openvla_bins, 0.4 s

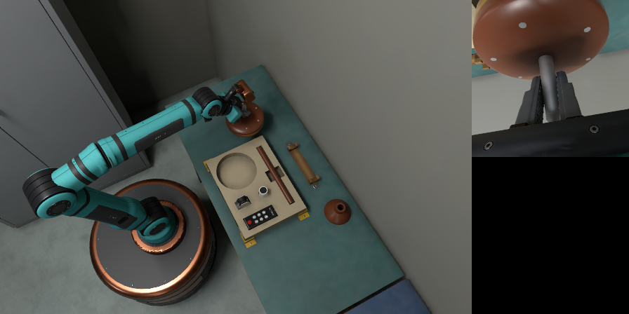R 36 -176 1426, 60 2 80, -50 -77 40, 17. Camera 2209, -5 -43 -90

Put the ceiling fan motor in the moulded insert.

115 195 96 130 142 156 0
